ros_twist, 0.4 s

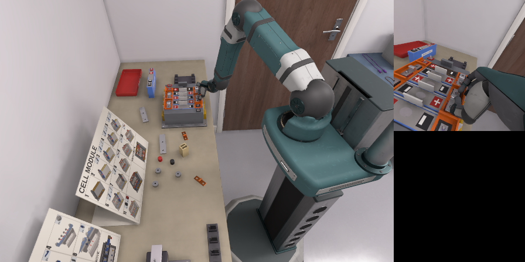R 247 -561 100, 43 -12 -90, -26 -97 0, 5, tips 18 33 107, 18 61 108, 6 44 74. Base. Camera 495 425 936, -16 -65 -74, -97 25 -1

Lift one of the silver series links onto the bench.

twist: {linear: {x: 0.007, y: -0.002, z: -0.024}, angular: {x: 0.00, y: 0.00, z: 0.01}}
gripper: {position: 0.004}
thumb: {thumb_x: 0.000, thumb_y: 0.000, thumb_z: 0.000}
index: {index_x: 0.000, index_y: 0.000, index_z: 0.000}
middle: {middle_x: 0.000, middle_y: 0.000, middle_z: 0.000}
cmd_vel: {linear: {x: 0.000, y: 0.000}, angular: {z: 0.000}}
